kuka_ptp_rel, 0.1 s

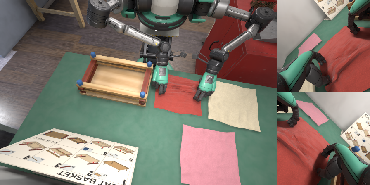R joints 125 21 -112 112 59 -70 97, 527 23 816, 5 -1 -100, 100 5 5, 45, tips 15 15 124, 24 75 125, 6 76 125, -10 40 66, -21 39 60. L joints 110 73 -99 122 60 -53 45, 547 221 816, 6 -1 -100, -96 26 -6, 43, tips 14 -17 124, 24 -75 126, 6 -76 126, -10 -40 66, -21 -39 59. Torso joints 132. Base. Camera 950 -67 1511, -48 -4 -88, -10 100 1

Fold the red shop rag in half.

R: PTP_REL {A1 -0.06, A2 -0.08, A3 0.02, A4 -0.24, A5 0.03, A6 0.07, A7 -0.14}
R: GRIP(41.6)
R: SET_thumb({thumb_x 0.5, thumb_y 2.1, thumb_z -0.5})
R: SET_index({index_x 0.0, index_y -1.0, index_z 0.0})
R: SET_middle({middle_x 0.1, middle_y -1.4, middle_z 0.1})
L: PTP_REL {A1 -0.04, A2 -0.20, A3 0.04, A4 -0.29, A5 0.09, A6 0.05, A7 -0.10}
L: GRIP(38.2)
L: SET_thumb({thumb_x 0.1, thumb_y -1.5, thumb_z -0.1})
L: SET_index({index_x 0.0, index_y 1.5, index_z -0.5})
L: SET_middle({middle_x 0.0, middle_y 2.2, middle_z -0.4})
